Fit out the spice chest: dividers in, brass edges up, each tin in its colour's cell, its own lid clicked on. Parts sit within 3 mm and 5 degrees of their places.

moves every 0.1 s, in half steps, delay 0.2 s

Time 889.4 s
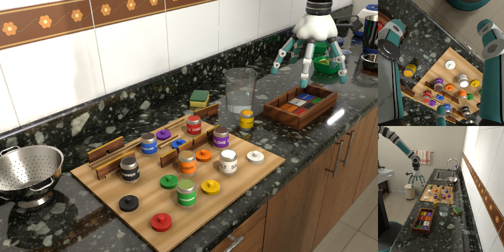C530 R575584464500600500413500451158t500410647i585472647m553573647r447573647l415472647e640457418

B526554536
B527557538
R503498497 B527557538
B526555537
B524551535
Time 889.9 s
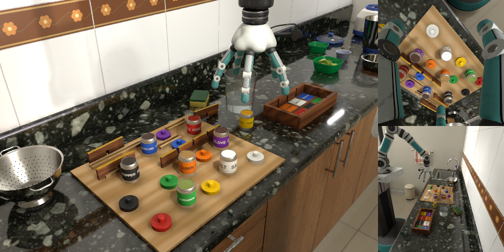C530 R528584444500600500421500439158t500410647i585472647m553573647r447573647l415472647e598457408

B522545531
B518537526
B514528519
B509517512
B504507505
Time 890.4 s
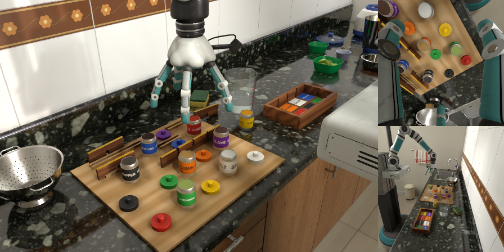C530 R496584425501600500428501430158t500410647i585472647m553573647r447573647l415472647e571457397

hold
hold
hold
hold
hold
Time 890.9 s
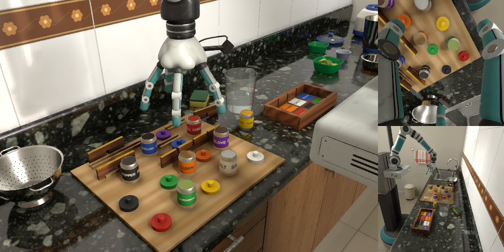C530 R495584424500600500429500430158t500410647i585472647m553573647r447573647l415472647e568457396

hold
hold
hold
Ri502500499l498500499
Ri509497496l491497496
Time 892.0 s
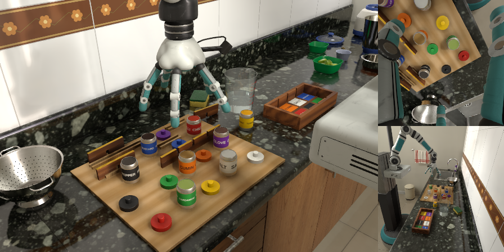C530 R494584424500600500429500430158t500410647i604466637m553573647r447573647l396466637e568457396

hold
R504504507500496500500t500503500m498497500r502497500
R504512516500490500500t500507500m496494500r504494500
R508522530502482499500t500510500m494492500r506492500
R511532544503472496500t500511500m494492500r506492500
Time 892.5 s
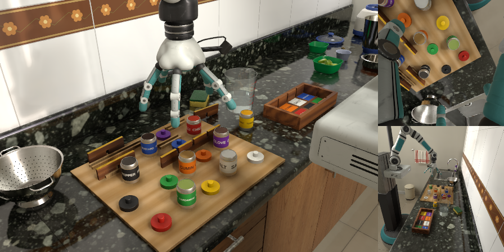C530 R494585425500600500431500428158t500412647i612464629m551571647r449571647l388464629e567457397

R510542556503458496500t500509500m494492500r506492500
R512548562503448496500t500507500m494492500r506492500
R513550566504442495500t500505500m494491500r506491500
R513552566503436494500t500505500m494491500r506491500
R513552564502434492500t500506500m494491500r506491500
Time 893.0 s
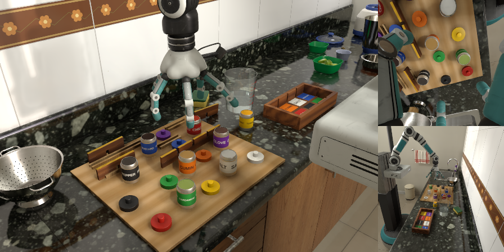C530 R496595437503600502456503410131t500426647i612464629m543559647r457559647l388464629e561462403

R513550564502434492500t500507500m493491500r507491500
R513550564502436492500t500508500m493491500r507491500
R513552564502436492500t500508500m493491500r507491500
R511556565500436491500t500508500m493491500r507491500
R511558565500440491500t500508500m493491500r507491500
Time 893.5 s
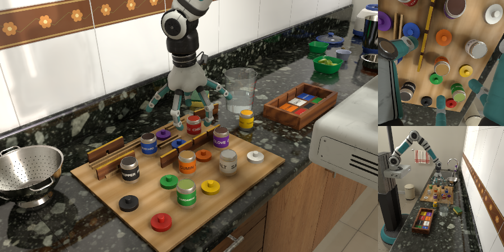C530 R499611458509599507523505403100t500437647i612464629m533545647r467545647l388464629e551474417

R512556559500448491500t500508500m493490500r507490500
R511550549501458493500t500509500m493490500r507490500
R508536530500474496500t500510500m493490500r507490500
R504524516501486497500t500511500m493490500r507490500
R504510507t500511499m493490499r507490499
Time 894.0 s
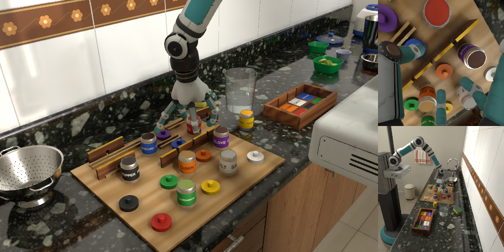C530 R502627473512599511567500425069t500450647i612464629m523531647r477531647l388464629e545487427

R503502501501498502500t500512499m493490499r507490499
Rt500512500m493491500r507491500
Rt500511500m497496500r503496500
Rt500511500m497496500r503496500
Rt500511500
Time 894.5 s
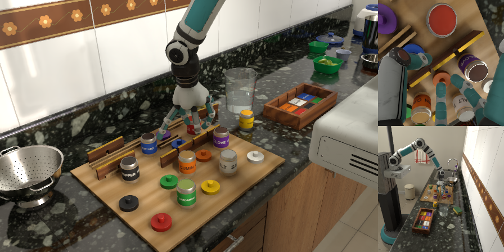C530 R502629475512599512570500428034t500468647i612464629m513518647r487518647l388464629e545488428

R504496500t500502499m497496499r503496499
R506496499t500510495i499500502m493491495r507491495l501500502
Rt500502500i501500500m500501500r499500500l499500500
Rm502502501r498502501
Rt500500503
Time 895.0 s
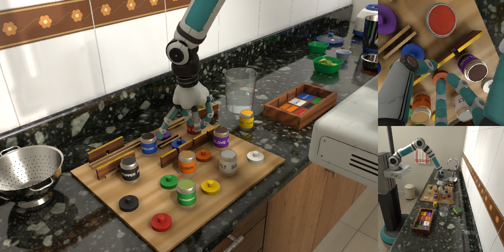C530 R502629475512599512570500428019t500478645i613464629m509513646r491513646l387464629e545487428

Rt500504498i499500501m498497498r503497498l501500501
R502506499t500501500i501499498m500501500r500501500l498499498
R502520499i503499497
R502534499m502503501l498499498
R502542499i503499497
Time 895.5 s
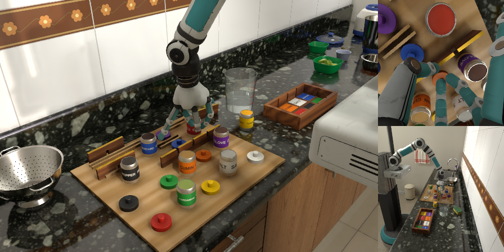C530 R502630474512599512570500428016t500483645i610464631m509513645r491513645l388464630e544489428

R502540499r499501501
R502526499
R502512499
hold
hold
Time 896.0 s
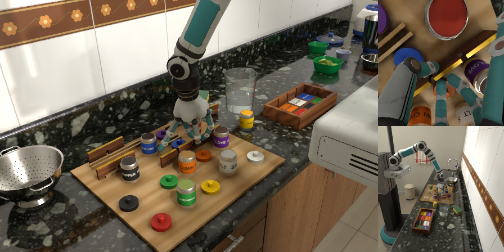C530 R502640474512599512570500428021t500481646i611464631m511515646r489515647l387463629e541495430

hold
R504500500t500503500i502499498m499498500r502497499
Rt500505500m498497500r503495499
Rm498497500r503496500
Rt500505500m498496500r503496500
Rt500505500m498496500r503496500
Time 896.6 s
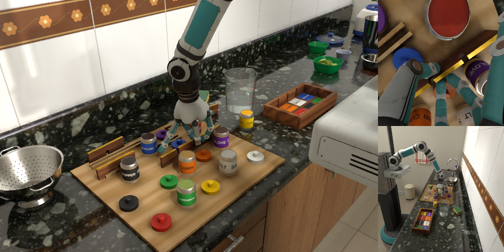C530 R502640474512599512570500428014t500486646i612464630m509513646r491512646l387463629e541495430

Rt500505500m497496500r503496500
Rt500500499m497496500r500499500
Rt500501499m499499500r501498499
Rt500512493i499500501m494493494r507491493l502501501
Rt500523486i496501503m490486488r512484487l504501504
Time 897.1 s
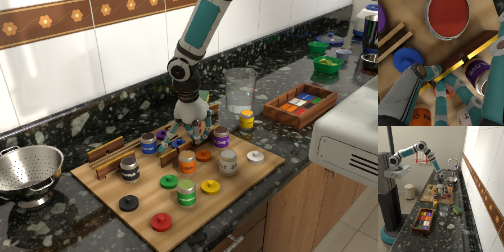C530 R502640474512599512570500428008t500488647i612463630m507510647r493510648l387463629e541495430

R502488499t500528479i493502506m486480482r516479481l506502505
R503476501500502500500t500526480i494502505r515479482l506502505
R505458502501508502500i494502505m487481484l506502505
R510442501502518503500t500525481i494502505l506502505
R527426503501532506500i494502504l506502504
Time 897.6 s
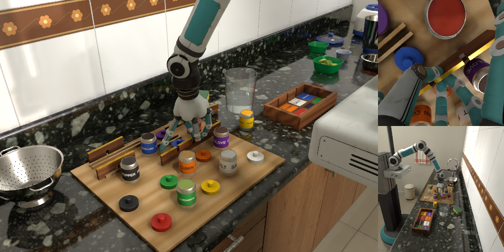C530 R502637474512599512569500427004t500491646i606465635m506509646r495509646l394465635e542493430

R549418510500544509500i495502504r514478482l506502504
R569422517500554509500l506502504
R582432523500560509500i497501502l507502504
R586446528500564509500i500501500
R585458530499564510500
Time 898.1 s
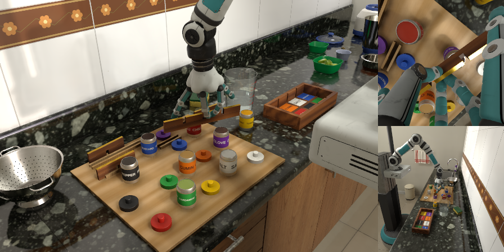C530 R516616478509599509530506405004t500491646i599468641m506509646r494509646l403468641e558475427

R584468531499564510500i499500500l504501502
R583474534499564507500
R581478535498564505500i497500502l503501502
R579480536497562506500i496501502l503501501
R576484538497562506500
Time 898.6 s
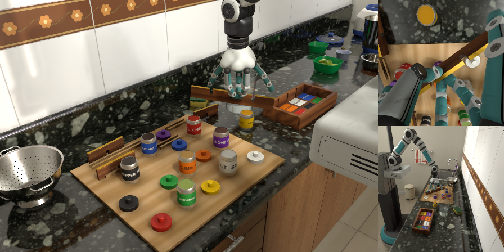C530 R539607487504600504468505405004t500491646i597468642m506509646r494509646l409470644e573467428

R575488541497564506500i499501500r513478482l501501500
R574490543497564504500i498501501
R573492544495564503500
R571496545495562503500i496501502m487480483
R570500548495562503500
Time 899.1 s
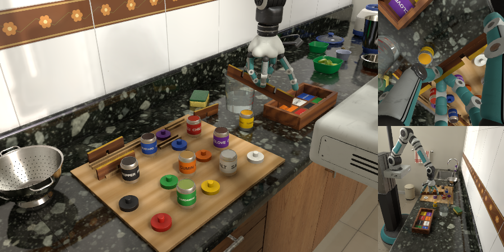C530 R559604498499600499419498442004t500491646i593470644m506509646r494509646l411471645e584467433

R571502550495564503500
R570504553494564501500
R569508555492562502500
R569514558492562502500
R569520562493564499500
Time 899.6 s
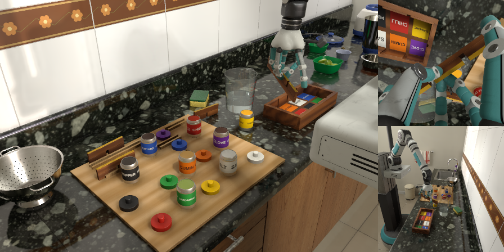C530 R578605513494600494400494499004t500491646i590471645m506509646r494509646l411471645e593473443

R568528565492564498500
R564544565490562499500
R557558562491558500500
R541564546493546499500
R524560528495534498500
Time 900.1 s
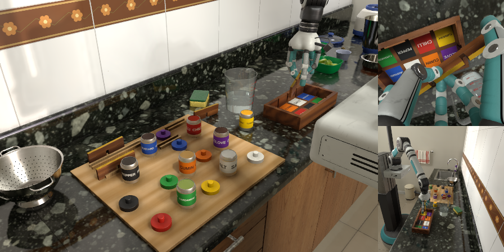C530 R596616531489599489417497556004t500491646i590471645m506509646r494509646l411471645e603490458

R509544511499524498500
R503526501499514498500
R501510497
R501502497
hold
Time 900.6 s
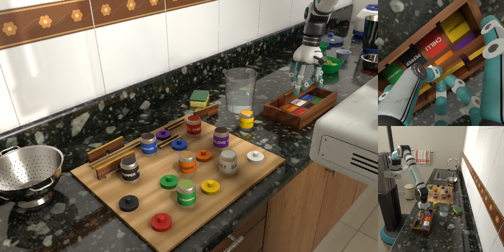C530 R599627535488599488430501571004t500491646i590471645m506509646r494509646l411471645e605500463

R499498498502500499500
hold
hold
hold
R501496497
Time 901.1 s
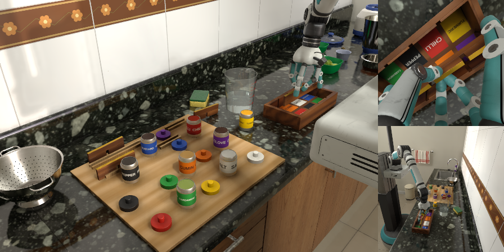C530 R599628535489599488430500571004t500491646i590471645m506509646r494509646l411471645e604501463

R500496496t499524482r513477482
R499494494
hold
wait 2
R499502498503498501500
R500506500504498500500
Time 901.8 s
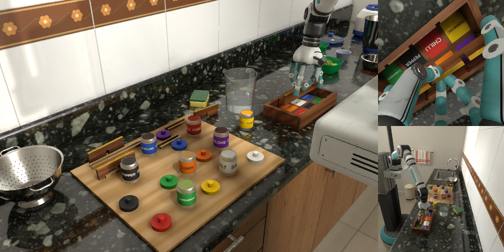C530 R599627535489599488430500571004t500491646i590471645m506509646r494508646l411471645e604500463

R499510498503498498500
R497512499
R499510498
R501506497
R503504494
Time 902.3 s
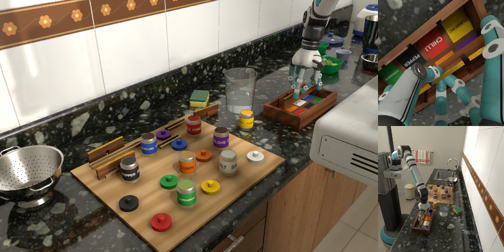C530 R598630535489599490429499570004t500491646i590471645m506509646r494508646l411471645e604501464

R505502493
R502500492
R499500494499500503500
R497500495
R497500499t499524482m488479483r512477481
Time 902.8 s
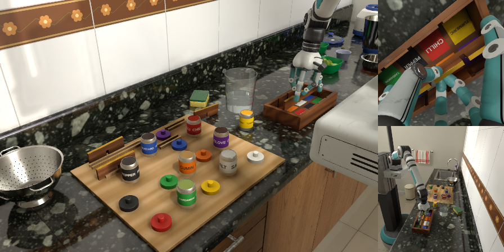C530 R599632534489599490429499570004t500491646i590471645m506509646r494508646l411471645e604502464

R496500500
R496500500
R499502498
R501504497
R501502497
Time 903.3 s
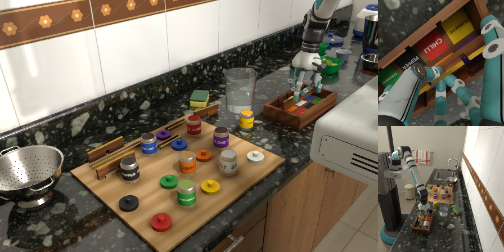C530 R598632535488599490429499570004t500491646i590471645m506508645r494508646l411471645e604503464

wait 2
R500500496
R500504496
R500506496502500499500
R498508497
R498508497t499525482m489480484
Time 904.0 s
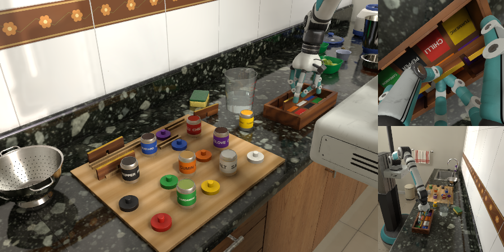C530 R599634535488599490429499570004t500491646i590471645m506508645r494508646l411471645e604504465

R499508498
R501510497
R500510496
R498508497
R499506498t499525482
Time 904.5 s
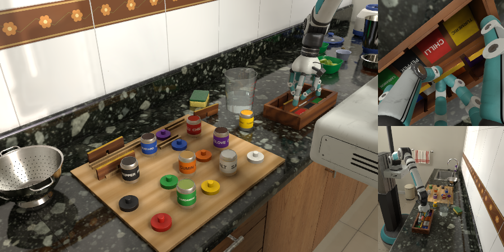C530 R599636535489599490429499570004t500490646i590471645m506508645r494508646l411471645e604505465

R499508498t499525482
R498510497t499525481
R498510497t499525481
R498508497t499525481
R498504497502500499500t499525482
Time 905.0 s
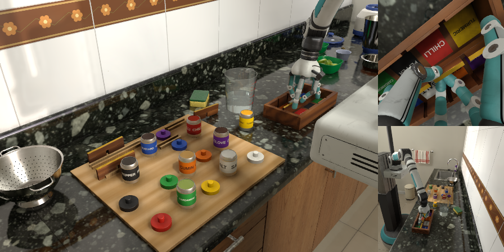C530 R599639535489599490429499570004t500490646i590471645m506508645r494508646l411471645e604507466

Rt499525482
Rt499525482
Rt499525482
Rt498525482
Rt499513492m494489493r506488492
Rt500500499m500499500r500499500
R501500497t500499500m500501500r500501500
Rm500501500r500501500
Rt500500499m500501499r500501499
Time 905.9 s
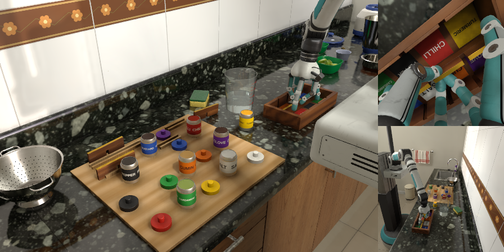C530 R598640535489599491429499570006t500488646i590471645m507509646r493508646l411471645e604508466

Rm501501499r500500499
R501492497t500495499i501500499m503503499r497503499l498499499
R501484497t500490500i512496493m505507500r495507500l488496494
R494476494i513496492m504506501l487496492
R487468489t500495501i513496492l485495490
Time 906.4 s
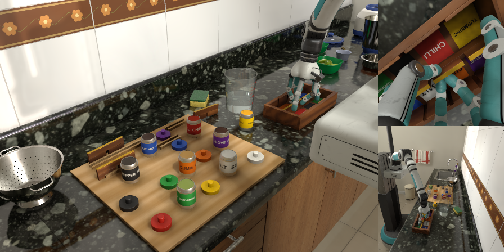C530 R598640535489599491429499570010t500487646i590471645m508511645r492510646l411471645e604508466

R471466477i512496491l488496491
R452470463i510497492l490497493
R428476448502500499500i508498494l493498494
R410478440i504499496
R398480435502500499500i502499498l498499498
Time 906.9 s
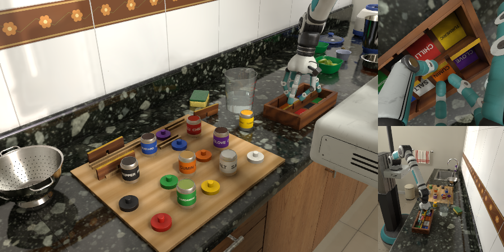C530 R590632529489599491429498570026t500478647i609464632m512516646r488517646l389464631e598496461

R392484434504500500500l498499498
R390488433l496498496
R389488436502500499500l499499498
R386490439502500499500l499500499
R386492442503498501500
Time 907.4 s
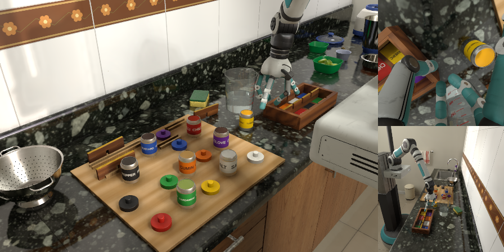C530 R564629513490599494429497570026t500478647i612463629m512517646r488517646l388464630e585487454

R387492444503498501500
R384492448504500500500
R384494448
R383494450503500501500
R383494453503500501500
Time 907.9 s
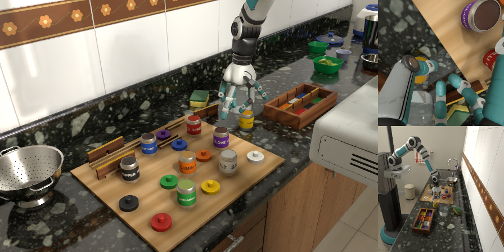C530 R532627498492600498429496570026t500478647i612463629m512517646r488517646l387463629e568484444

R383494453504500500500
R382496456
R381496458503500501500
R380498461503500501500
R379498464504500503500
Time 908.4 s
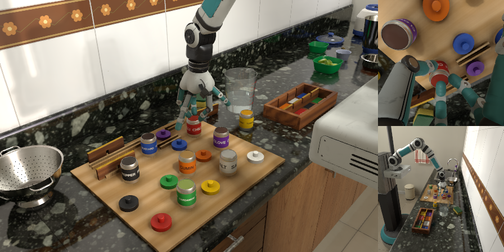C530 R495626483493600501429494570026t500478647i612463629m512517646r488517646l387464629e548489433

R380498466505500502500
R380498468
R381500470503498501500
R383502474
R392504478503500501500
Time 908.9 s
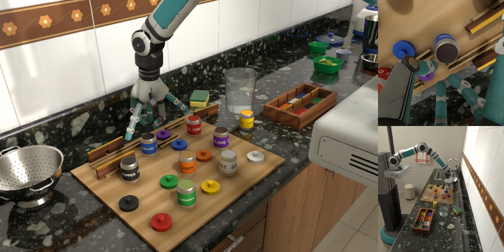C530 R464626475493600504429492570026t500478647i612463629m512517646r488517646l387464629e536500427

R410506486
R435506490
R463506495
R483504498
R496500500
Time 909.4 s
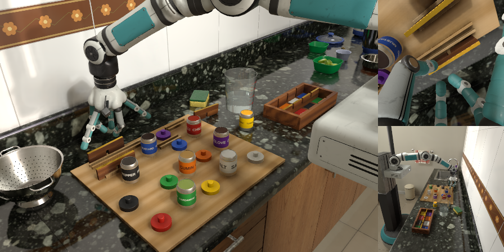C530 R437628469494600506429492569026t500478647i612463629m512517646r488517646l387464629e525525423

hold
hold
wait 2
R505498502
hold
R505498502
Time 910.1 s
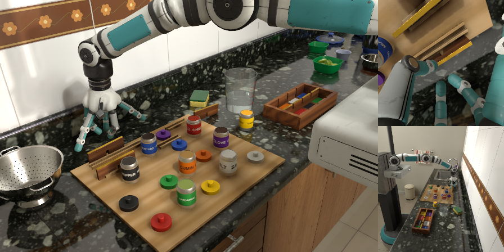C530 R434629469493600506429491569026t500478647i612463629m512517646r488517646l387464629e524529422

hold
hold
R503512496
R502528495
R500540496502500499500
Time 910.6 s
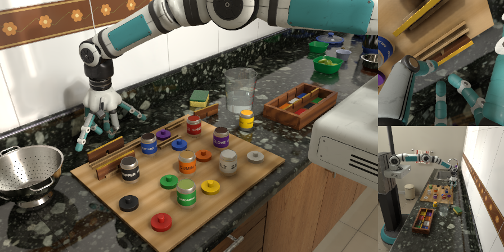C530 R434629469493600506429491569026t500478647i612463629m512517646r488517646l387464629e524529423

R501540497
R503532498
R504516500
R504506500
hold
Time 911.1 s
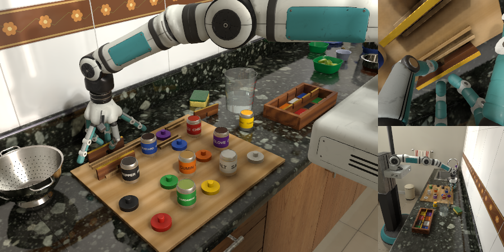C530 R434639469494600507428491569026t500478647i612463629m512517646r488517646l387464629e523539422

hold
hold
Rt500504500m499498500r502498500
R503498498t500505500m498497500r502497500
Rt500505500r502497500
R504498500t500505500m497497500r503496500
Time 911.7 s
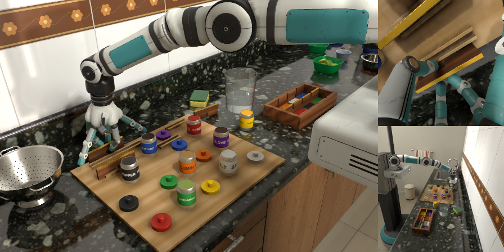C530 R434640469494600507428491569022t500481647i612463629m511515646r489516646l387464629e523540422

Rt500505500m497497500r503496500
Rt500505500m497497500r503496500
Rt500505500m498496500r503496500
Rt500505500m498496500r503496500
Rt500501500m497496500r501499500
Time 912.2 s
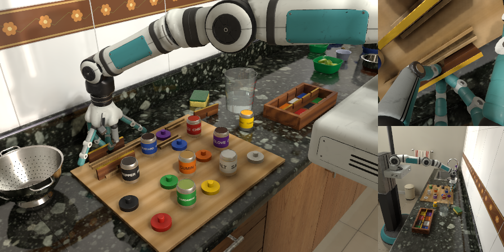C530 R434640469494600507428491569011t500488647i612463629m508512646r492511647l387464629e523541422

Rt500506496m497496497r503495497l501500501
Rt500517489i496501504m492488491r509487490l505501504
R503496498t500526481i494502505m487482484r514481484l506502505
R503486498t500527479i494502505m486481483r515480482l506502505
R506474499i494502505r514480483l506502505
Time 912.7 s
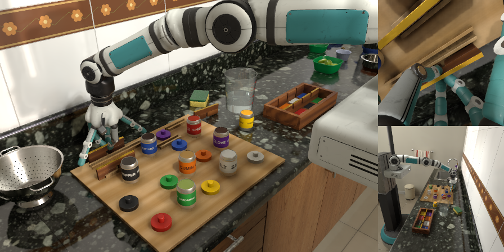C530 R434640469494600507428491569005t500491646i610464632m506509646r494509646l391464632e523540422

R513458499500496500500t500526480i494502505m487481484l506502505
R527446499500494500500i494502505l506502505
R548446501500492500500i494502504l506502504
R567454502499488498500i494502504l506502504
R582458503499486498500l506502503
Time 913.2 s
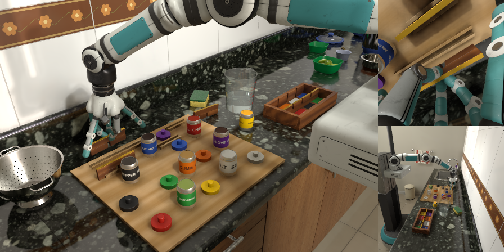C530 R437631468494600507426491567004t500491646i602467638m506509646r494509646l398467638e524528422

R597460506501484497500i495502503l506502503
R611462511501480497500
R621466516498478497500l506502503
R625470520500476496500i497501501
R627474523500474496500
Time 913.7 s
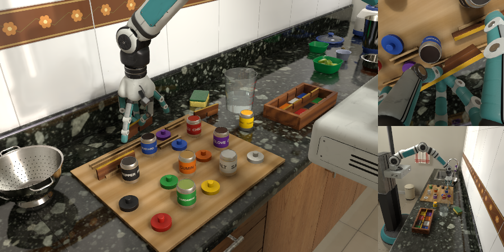C530 R463620471494600506416491554004t500491646i595469643m506509646r494509646l407470643e535498424

R626476526500472496500i497501501
R625478531500472496500t500525481i497501501r513479483
R625478536500470496500
R624480539500470496500
R623482541500470496500
